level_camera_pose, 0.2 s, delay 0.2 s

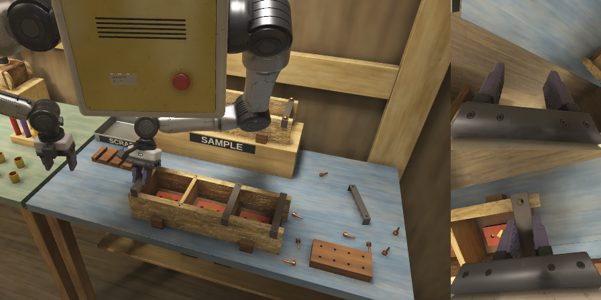R -248 753 842, -13 90 -41, -95 0 30, 22. L -487 698 843, 0 100 0, 100 0 0, 61. Base. Camera 888, 1 60 80, 100 -2 0
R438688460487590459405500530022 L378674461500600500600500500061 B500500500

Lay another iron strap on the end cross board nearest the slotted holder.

R438689460487590459405500530000
